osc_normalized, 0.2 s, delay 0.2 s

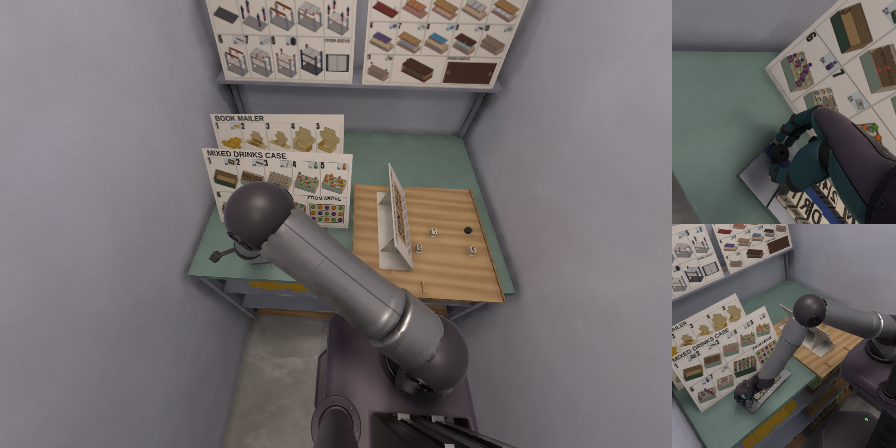R 407 480 46, 3 1 -100, 89 46 3, 33, tips 15 23 124, 24 71 125, 6 71 125, -10 40 66, -21 39 59. Base. Head 3 57. Camera 10 161 842, 54 2 -84, 5 -100 0

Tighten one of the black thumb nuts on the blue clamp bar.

[0.006, 0.003, 0.001, 0.014, 0.001, 0.469, 0.31, 0.000, 0.000, 0.000, 0.000, 0.000, 0.000, 0.000, 0.000, 0.000, 0.000, 0.000, 0.000, 0.000, 0.000, 0.000, 0.000, 0.000, 0.000, 0.000, 0.000]
